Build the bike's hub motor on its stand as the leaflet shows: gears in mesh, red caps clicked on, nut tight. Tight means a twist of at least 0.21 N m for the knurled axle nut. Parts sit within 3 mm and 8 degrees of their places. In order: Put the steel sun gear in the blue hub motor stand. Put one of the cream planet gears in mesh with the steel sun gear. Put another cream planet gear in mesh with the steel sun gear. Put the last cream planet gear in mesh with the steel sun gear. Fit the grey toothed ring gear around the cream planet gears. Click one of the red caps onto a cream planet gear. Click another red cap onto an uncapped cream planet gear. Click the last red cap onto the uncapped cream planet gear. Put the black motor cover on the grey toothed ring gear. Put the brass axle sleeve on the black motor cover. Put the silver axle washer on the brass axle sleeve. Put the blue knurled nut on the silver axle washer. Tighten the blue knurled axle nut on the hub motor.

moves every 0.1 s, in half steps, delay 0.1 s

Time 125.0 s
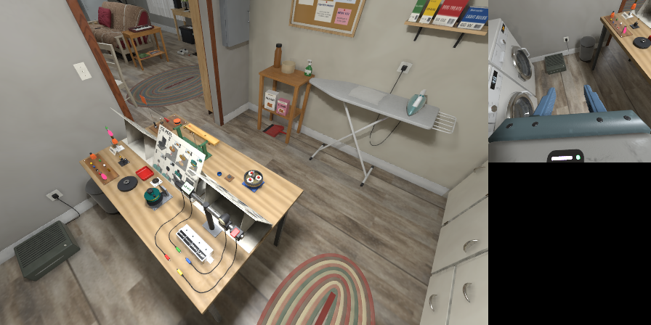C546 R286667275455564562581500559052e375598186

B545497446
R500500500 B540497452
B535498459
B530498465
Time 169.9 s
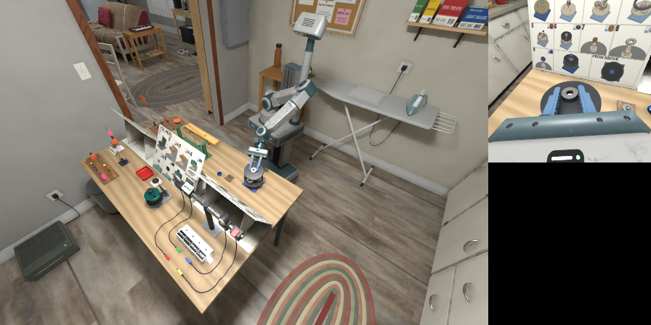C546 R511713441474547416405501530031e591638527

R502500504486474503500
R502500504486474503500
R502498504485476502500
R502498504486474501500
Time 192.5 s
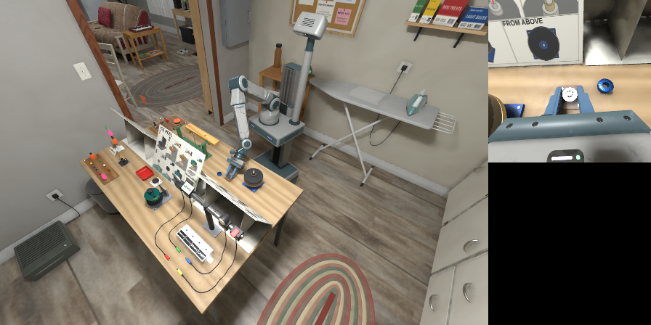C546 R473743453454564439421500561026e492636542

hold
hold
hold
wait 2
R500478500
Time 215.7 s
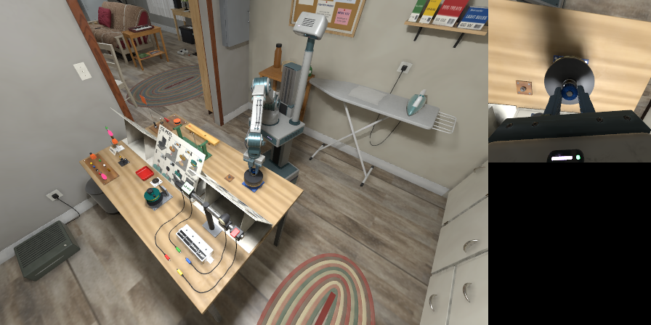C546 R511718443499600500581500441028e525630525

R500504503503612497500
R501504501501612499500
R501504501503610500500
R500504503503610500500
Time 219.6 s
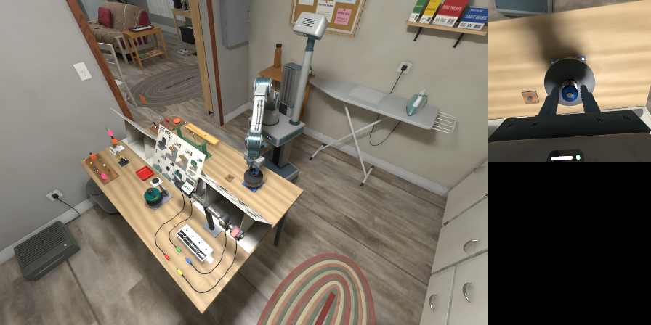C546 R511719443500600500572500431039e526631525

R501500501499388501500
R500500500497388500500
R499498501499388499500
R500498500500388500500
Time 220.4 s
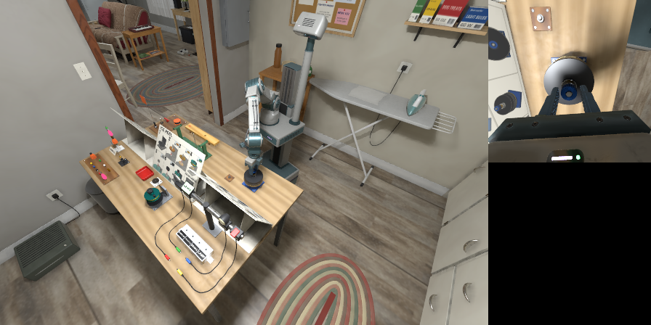C546 R511719443500600500553500585039e514633527

R500500500497388500500
R499500501499388501500
R500498500500388500500
R500500500499388499500e468522503
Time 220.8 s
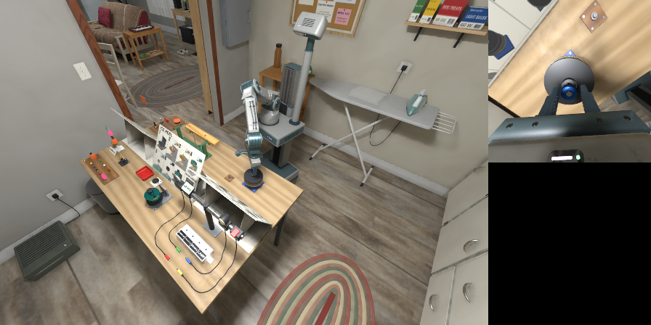C546 R511719443500600500472499596039e509636528

R499500501497398500500
R499500501499438501500
hold
R501500499500498500500
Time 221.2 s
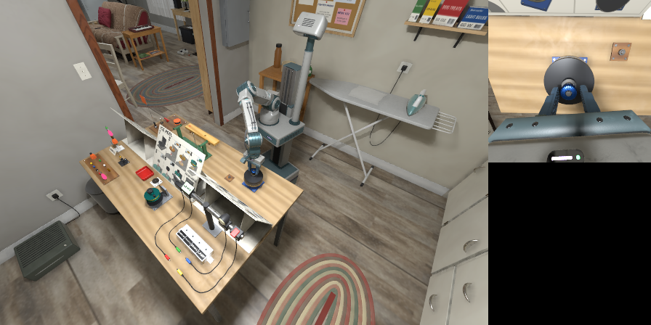C546 R511719443500600500418500557039e504639528

R500498500500500500461
hold
hold
hold
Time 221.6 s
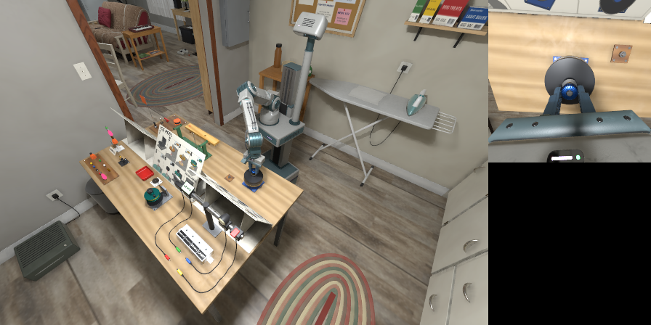C546 R512719443499600500417499556029e504640528

R499500501500512500500
R499500501501552499500
R499500501501592499500
R499500501501610499500
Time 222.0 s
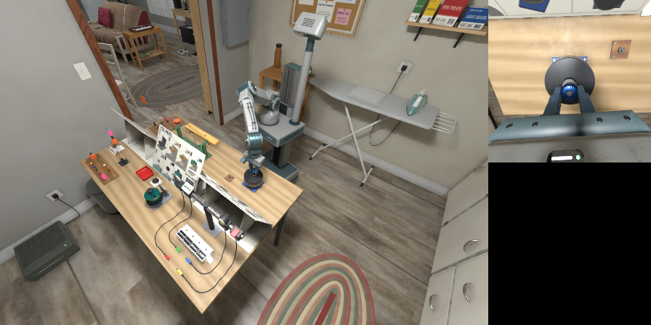C546 R512719443500600500427499568029e505639528

R499502501501612499500
R499502501503614500500
R499502501503614500500
R499502501503614500500
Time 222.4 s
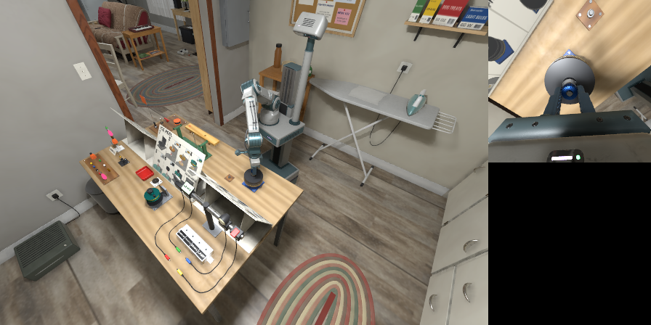C546 R512719443500600500500500600029e510635527

R500502503503612500500
R500502503503612500500
R500502503503612500500
R500504503504612498500e520496494
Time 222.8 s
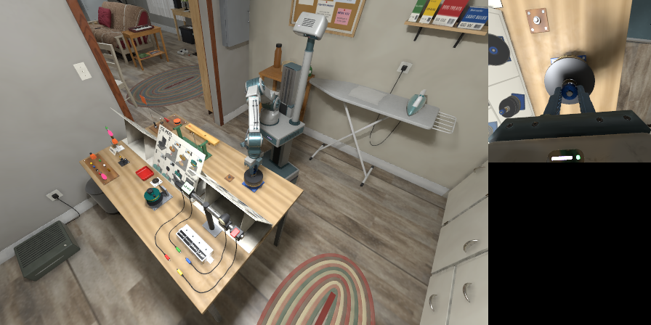C546 R511719443500600499574501567029e517632527

R500504503504612498500
R500504503503614497500
R500504503503614497500
R502504504503612497500
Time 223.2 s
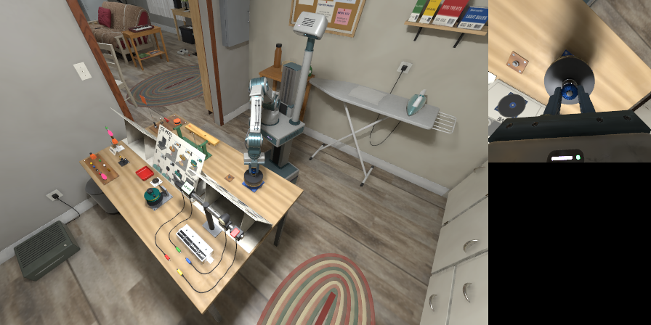C546 R511719443499600500600501500029e522631525

R502504504503612497500
R502504504501612499500
R502504504501612499500
R502504504501612499500
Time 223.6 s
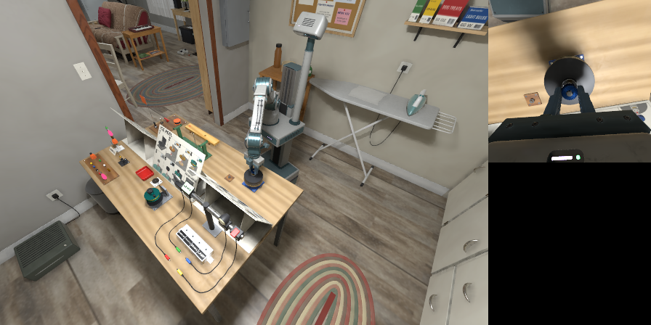C546 R511719443499600500559500419029e528630524

R503506503503612497500
R503506503503612497500
R503506503503614500500
R501506501503614500500
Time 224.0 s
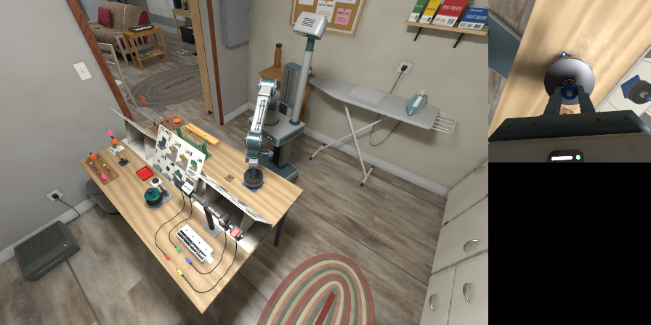C546 R511718443500600499480500402029e534630523

R501506501503612500500
R501506501503612500500
R501506501504612498500
R501506501503612497500
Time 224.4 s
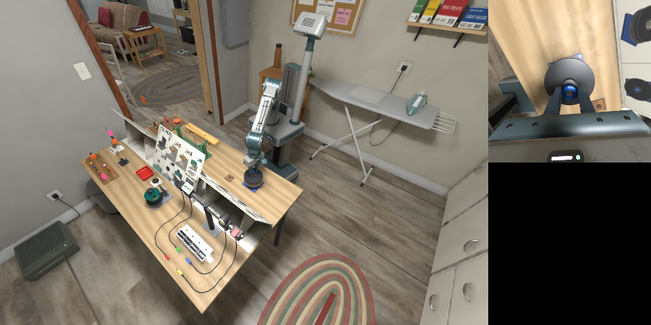C546 R511718443499600499413499450029e540631521

R501506501501602499500
R501506501501562499500
hold
R501506501501502499500
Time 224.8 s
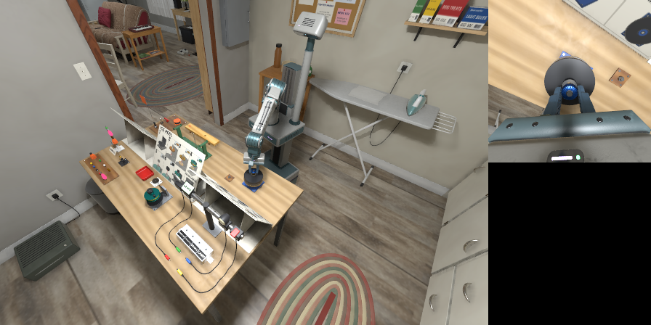C546 R511718443500600500401500513029e545632520

hold
R500500500500500500500
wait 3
R500500500500498500515
R500500500500498500510
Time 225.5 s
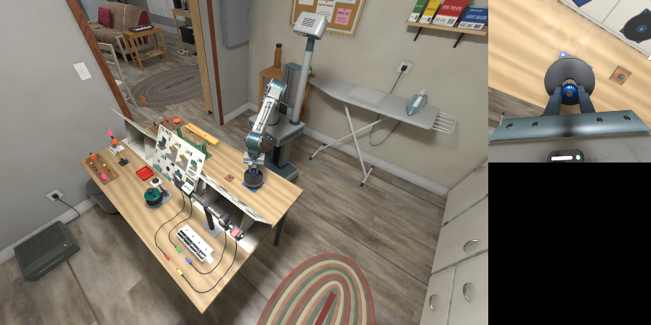C546 R511718443500600500402500518029e545632520

R500500500500500500500
hold
R500500500500494500500
R500502500501458499500
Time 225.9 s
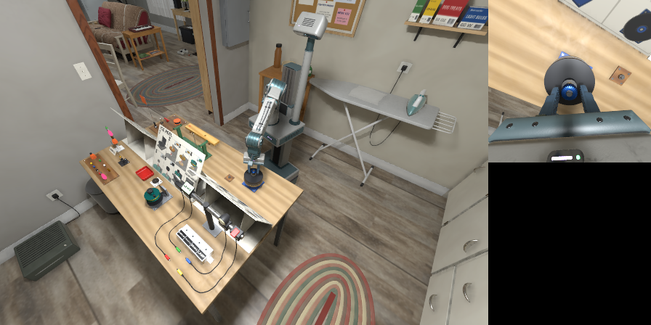C546 R511718443499600500402500517039e545632520

R501504501501414499500
R499504501500392500500
R500502500497388500500
R500500500499388499500
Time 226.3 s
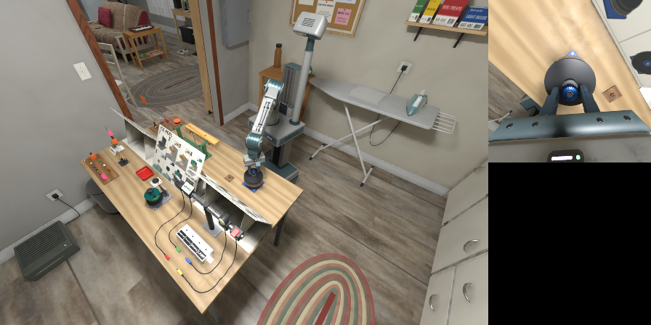C546 R511719443500600501406500465039e541631520

R499498501500388500500
R499498501500388500500
R501500501499388499500
R500500500499388499500
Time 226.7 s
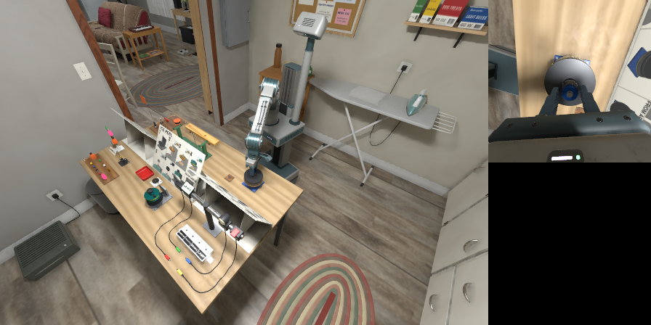C546 R511719443500600501463500407039e535630522

R500500500499388499500
R500498500497388500500
R500498500499388501500
R500498500500388500500
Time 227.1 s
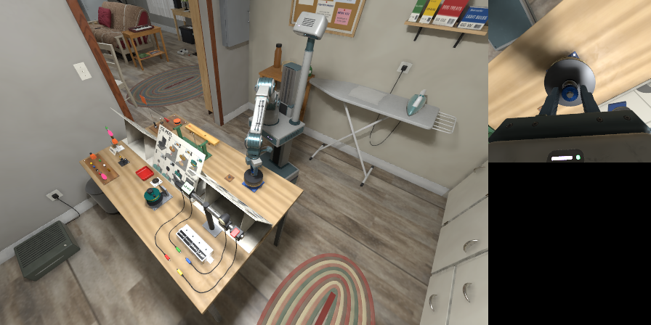C546 R511719443500600500544500410039e529630524

R500500500500388500500
R499500501499388499500
R501500501499386499500
R500500500499386501500
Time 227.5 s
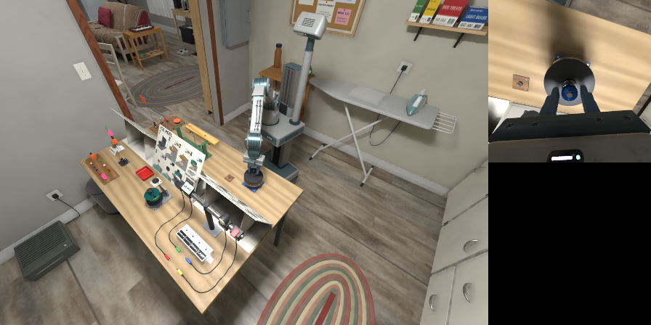C546 R511719443500600500596500472039e524631525

R500500500499388501500
R499498501500388500500
R499498501499388499500
R500500500497388500500
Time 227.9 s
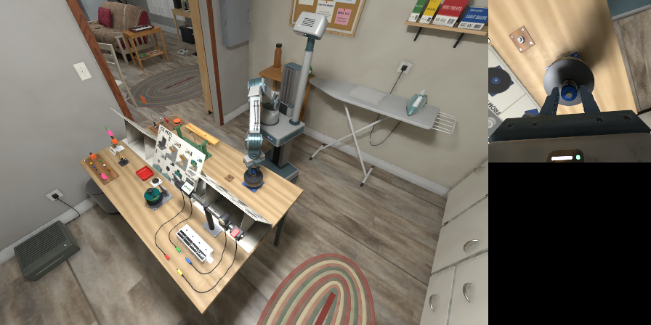C546 R511719443500600501585500553039e518632526

R500500500499388501500
R500498500499388501500
R500498500500388500500
R500500500499388499500
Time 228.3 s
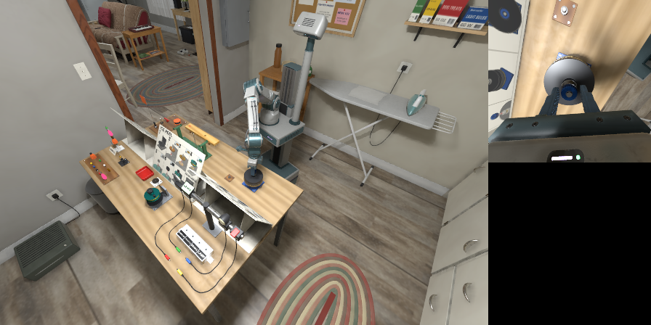C546 R511719443500600500528500596039e512634527

R500500500499388499500
R499500501499388501500
R500500500499392501500e472518504
R500500500499430499500
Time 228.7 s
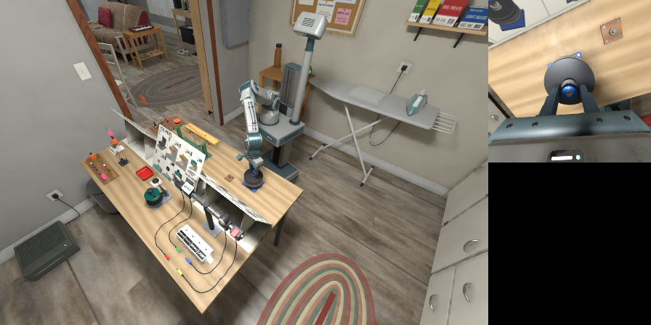C546 R511719443500600501447500585039e507638528

R497500500499474499500
hold
R501498501500500500461
R500500500
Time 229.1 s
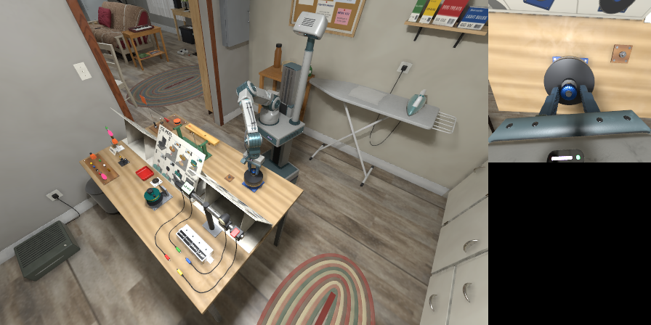C546 R511719443500600500417500556039e504639528

hold
hold
R499500501500506500500
R499500501501540501500
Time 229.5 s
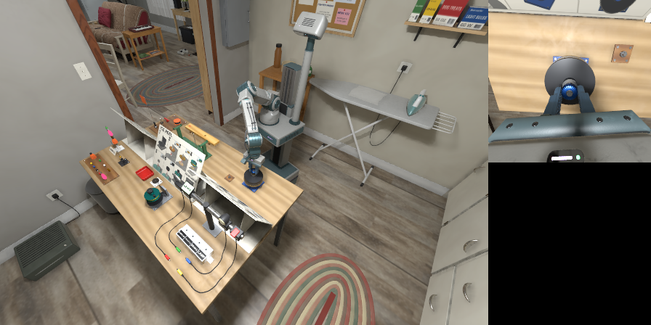C546 R512719443500600500417500556028e504639528

R499500501501580501500
R499500501503602500500
R499502501503606500500
R499502501503606500500
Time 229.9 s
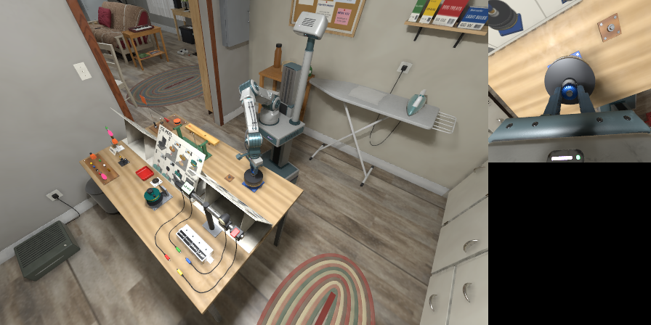C546 R512719443500600500453500588028e507637528

R499502501503606500500
R499502501503606500500
R499502501503606500500
R500502503503606500500
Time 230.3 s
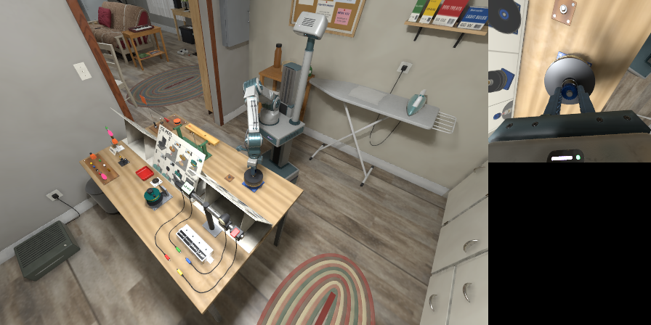C546 R512719443500600499539501592028e513634527

R500502503504606498500
R500502503504606498500
R500504503504606498500
R500504503504606498500
